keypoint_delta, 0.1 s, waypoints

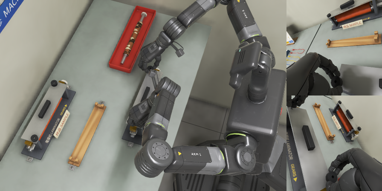R 45 1325 947, 0 100 0, -93 0 -37, 20, tips 15 28 125, 24 62 125, 6 64 125, -10 42 56, -22 42 51. L -2 1326 691, 0 100 0, 93 0 37, 20, tips 15 -27 124, 24 -61 125, 7 -64 125, -10 -43 55, -22 -42 51. Base. Camera 1456, 1 85 52, 100 -1 0

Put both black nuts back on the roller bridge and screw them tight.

R500503501487501494514501505t501513497i499494498m501494497r500501500l501500500 L500503501487501493513501504t501488497i499506498m500506498r500501500l501500501 B500500500
